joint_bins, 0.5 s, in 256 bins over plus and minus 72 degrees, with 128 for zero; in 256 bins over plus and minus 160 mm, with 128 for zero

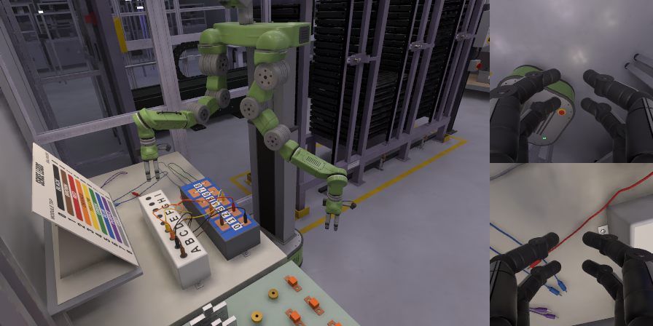R joints -15 -1 68 42 48 -131 -4, 555 -71 947, 10 2 -100, 39 92 6, 25, tips 18 -20 147, 18 20 147, -18 20 147, -18 -21 147. L joints 105 -32 60 43 156 84 -101, 4 490 669, 0 1 -100, 89 47 0, 24, tips 18 20 146, 18 -20 147, -18 -20 147, -18 20 147. Torso joints 741. Base. Camera 942 1018 1586, -56 -67 -49, -74 67 -6

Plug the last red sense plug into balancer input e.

145 154 108 102 127 142 157 50 128 128 128 128 128 128 128 128 128 128 128 128 128 128 128 128 128 128 128 47 128 128 128 128 128 128 128 128 128 128 128 128 128 128 128 128
